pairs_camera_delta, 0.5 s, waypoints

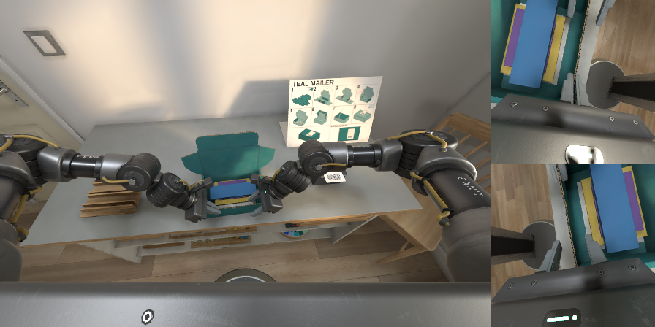R 26 155 647, -54 56 62, -14 -79 60, 46. L -103 166 634, 54 45 71, 13 79 -60, 3. Base. Head 0 53. Camera 664, 0 -61 -80

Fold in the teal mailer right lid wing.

R: position x=+21 y=-26 z=-27 rotation rx=-0.5 ry=+0.2 rz=-0.2 grip=+1 | L: position x=+0 y=+0 z=-1 rotation rx=+0.2 ry=+0.0 rz=+0.0 grip=-3 | base forward=+0 left=+0 turn_left=+0.0
